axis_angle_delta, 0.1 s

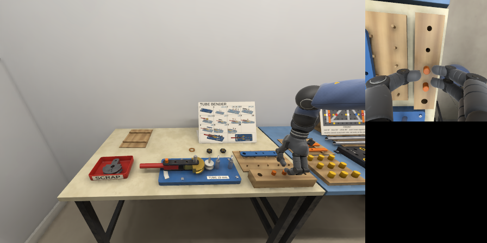R 746 -333 88, -6 -2 -100, -96 -28 6, 21, tips 0 -22 159, 15 21 160, -15 21 160. Base. Camera 145 18 585, 86 24 -44, 26 -97 -1

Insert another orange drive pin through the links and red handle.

position: -0.1 0.1 -0.6; gripper: 2.1; thumb: 0.0 0.0 0.0; middle: 0.0 0.0 0.0
base: 0.0 0.0 0.0
